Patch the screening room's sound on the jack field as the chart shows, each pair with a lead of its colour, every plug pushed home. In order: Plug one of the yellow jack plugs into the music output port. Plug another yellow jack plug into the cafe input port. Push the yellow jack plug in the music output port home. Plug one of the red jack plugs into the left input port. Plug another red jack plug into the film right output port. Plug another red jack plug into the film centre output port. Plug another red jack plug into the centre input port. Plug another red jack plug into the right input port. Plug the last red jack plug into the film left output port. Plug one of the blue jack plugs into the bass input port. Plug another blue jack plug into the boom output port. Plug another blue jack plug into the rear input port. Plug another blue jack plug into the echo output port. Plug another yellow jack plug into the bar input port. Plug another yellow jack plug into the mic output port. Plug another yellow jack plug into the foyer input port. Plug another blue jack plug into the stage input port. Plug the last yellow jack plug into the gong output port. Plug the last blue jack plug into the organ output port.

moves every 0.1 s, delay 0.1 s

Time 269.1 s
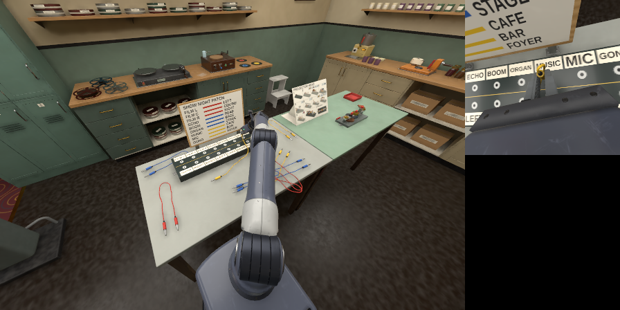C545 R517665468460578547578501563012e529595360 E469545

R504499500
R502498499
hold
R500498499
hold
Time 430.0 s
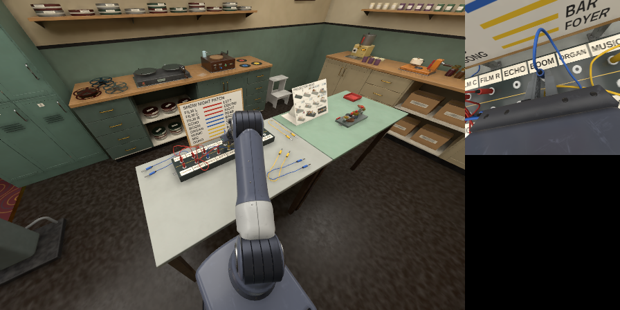C545 R486668449467577554585500552012e510569351 E469545

R500505499
R500505499
R500506499
R500508499
R500507499
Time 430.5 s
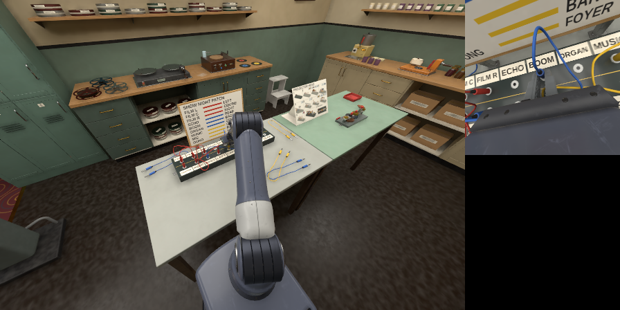C545 R486671449467577554585500552012e510570352 E469545

R500507499
R500509499
R500511499
R500513499
R500514500
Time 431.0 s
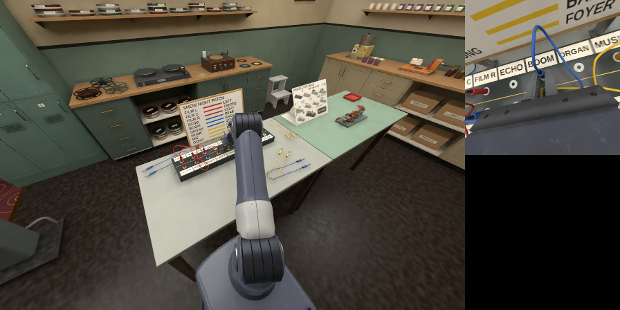C545 R486673449467577555585500552012e510572353 E469545

R500511499
R500510499
R500512499
R500513499
R500511499
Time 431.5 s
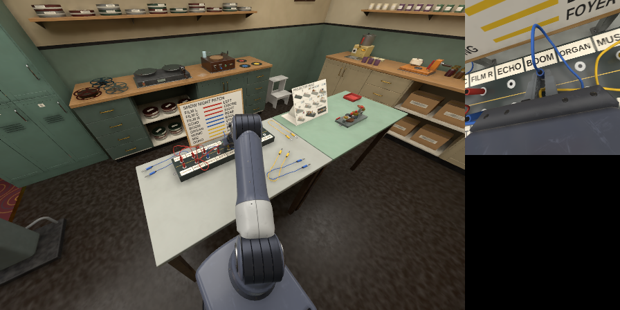C545 R486674449466576555585500552012e510573354 E469545

R500509499
R500506499
R500504499
R500501499
R500499499
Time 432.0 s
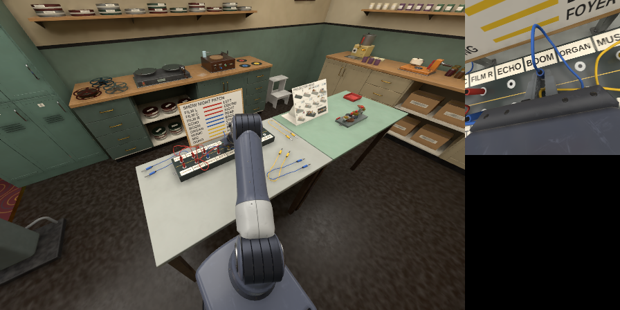C545 R486674449467577555585500552012e510572353 E469545

R500498499
hold
hold
hold
R500498499500500500514
hold
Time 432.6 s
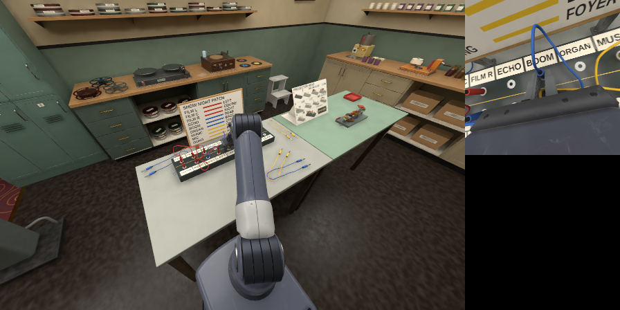C545 R486674448467577554585500552012e510572352 E469545

hold
hold
hold
R502496497
R504490494
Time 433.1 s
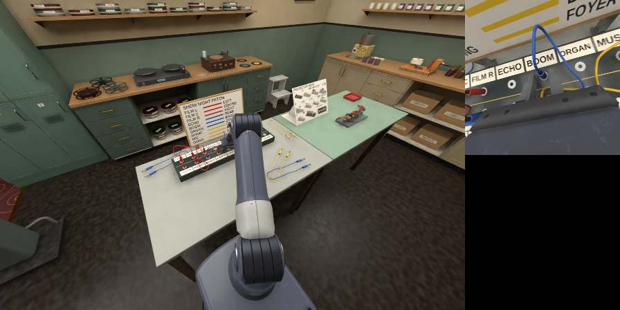C545 R486673448467577554585500552026e510572352 E469545

R507478489
R510468484
R510459480500502502500
R508455478499503504515
R498452480496506508500
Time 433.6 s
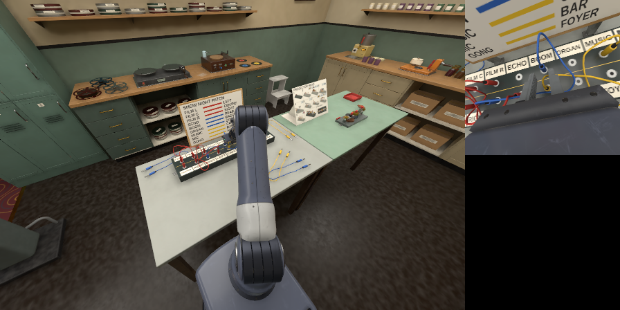C545 R490657441466577555586502550026e513556342 E469545

R485452483493510514500
R472456485490513519500
R462461485488514521500
R455467484486514521500
R451472482484512521500
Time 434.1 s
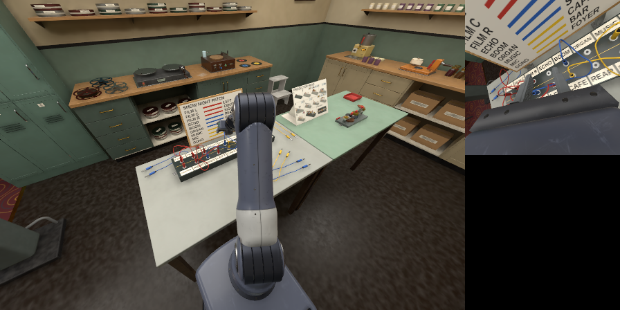C545 R477634433455574551589535527041e510545330 E469545

R448478481482510520500
R446484481481509519500
R446491480480509517500
R445496479478508515500
R446502479477507513500
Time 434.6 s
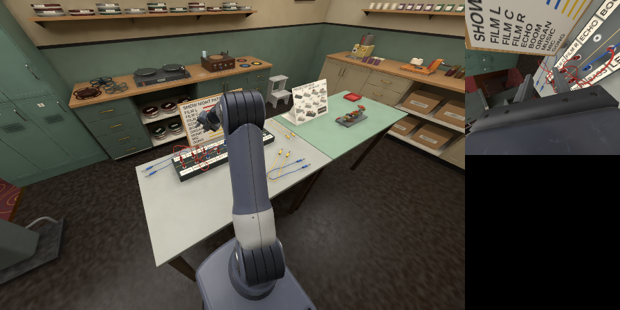C545 R448625422439571535573567491041e501545328 E469545

R446506480476507512500
R447511480475507510500
R449516479475507508500
R452521480474508507500
R453526481473508505500
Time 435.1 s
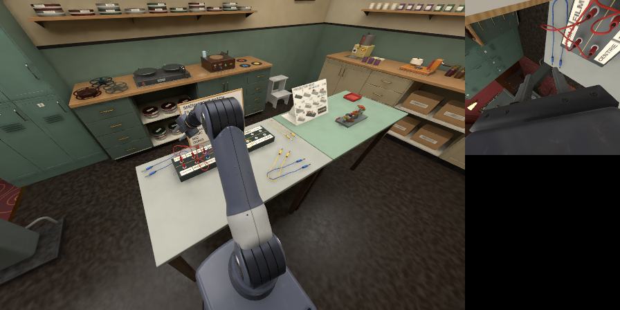C545 R419631411430570512557565450041e489555335 E469545

R457531482473508503500
R460535483473509502500
R465540485473509501500
R470543487474509499500
R476544489476510498500
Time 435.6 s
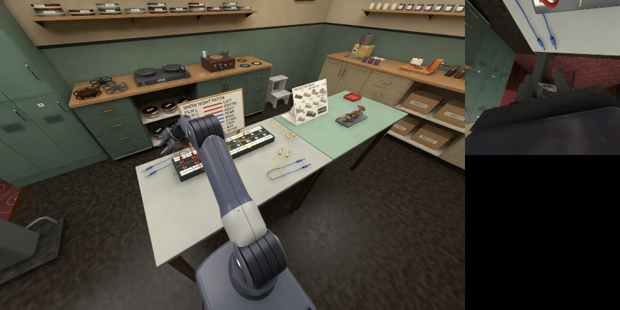C545 R396651403427568488543531415041e475576344 E469545

R481544490477510498500
R488537493482508498500
R494527496488505498500
R497514498
R500505498498501500500
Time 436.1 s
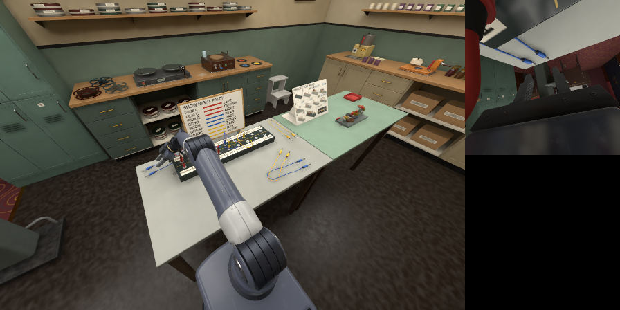C545 R388671399428565476531499405041e470594348 E469545

hold
R501499500
hold
hold
R495502497501501500500
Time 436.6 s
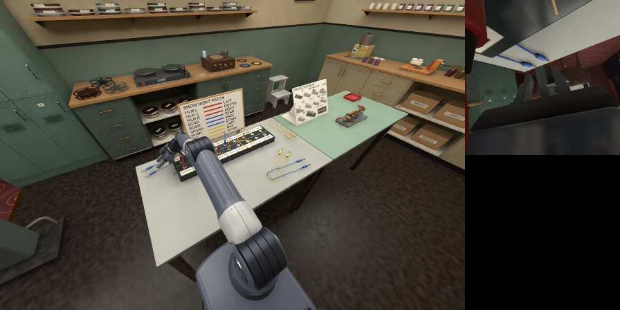C545 R388672399428565476531498405041e470595348 E469545

R488505495
R481510493500503500500
R478516493500504501500
R478520492500503501500
R482523494500502500500
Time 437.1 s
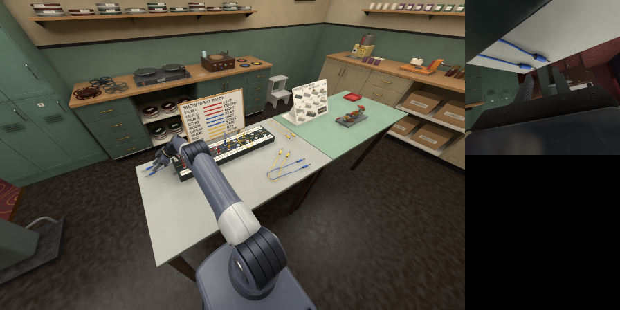C545 R379678396427564479527499404041e465601346 E469545

R488520496
R495515498
R499509499
R500504499
hold
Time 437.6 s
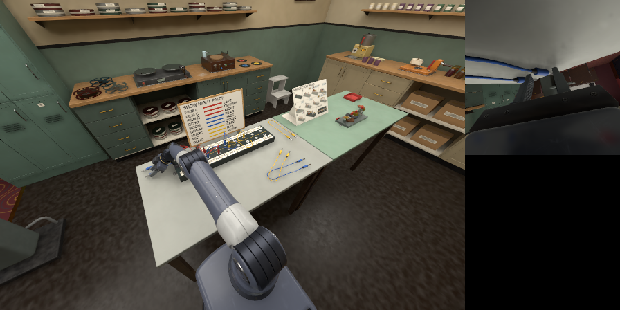C545 R374687394426565480525499403041e462609346 E469545

R501500500
R501500500500500500460
hold
hold
hold
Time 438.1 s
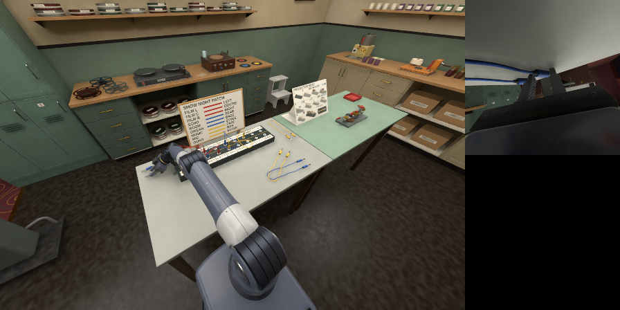C545 R374687394426565480525499403022e462609346 E469545

hold
hold
hold
hold
R503493499
R505485499
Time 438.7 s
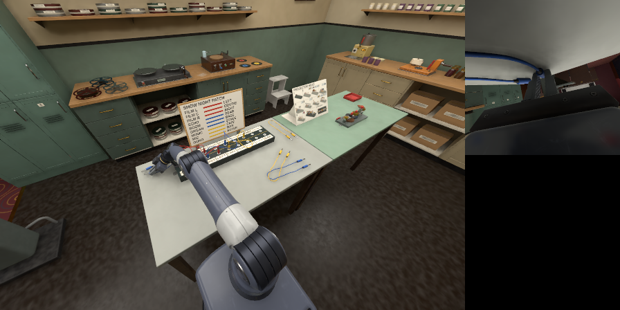C545 R375686394426565480525498403012e463608346 E469545

R508475497
R511471491500498499500
R515473480500496497500
R518478469499495496500
R521483461498494495500
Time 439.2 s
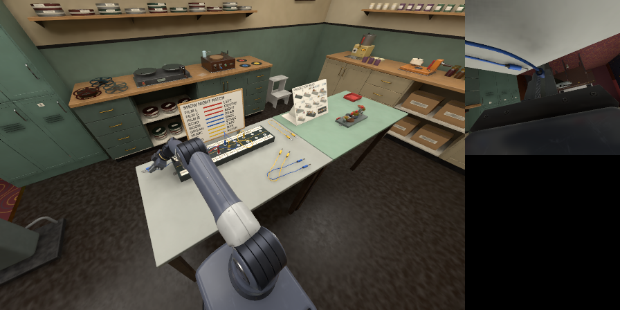C545 R381673387429567477529498404012e465588343 E469545

R524486454497493495500
R525489450497493495500
R525491447497493495500
R526493447497493495500
R527494447496493495500
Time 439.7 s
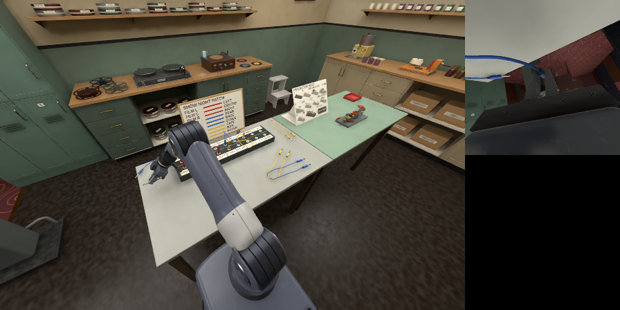C545 R394668360439571466540490409012e468566333 E469545

R528494446496492495500
R527495448497492495500
R528497447497491496500
R529497447497491496500
R530497448497491496500
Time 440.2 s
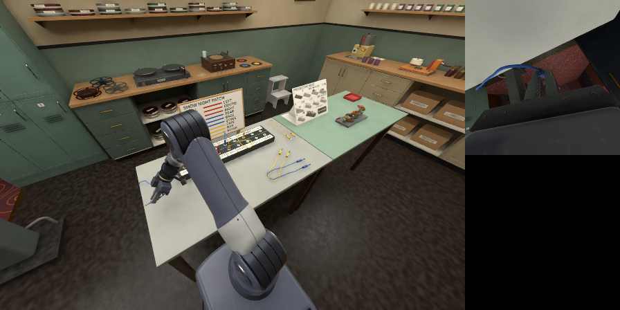C545 R409665331451574454551481416012e471553322 E469545

R530498449498491497500
R532498450498490497500
R535498453499490498500
R539499462501489500500
R543500473503488503500
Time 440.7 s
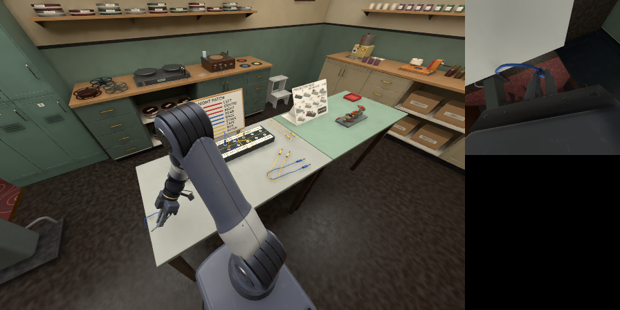C545 R427664306463575445565479427012e476544313 E469545

R547501489506490505500
R552502503508492507500
R553503513508497507500
R552503519507503505500
R552503522506507504500
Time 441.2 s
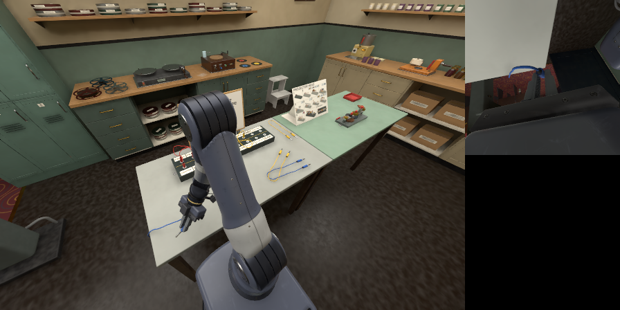C545 R454665308459577451573496432012e491539316 E469545

R551503524506510503500
R550503525507512502500
R549503525507513502500
R549503526508513502500
R550503528509513501500
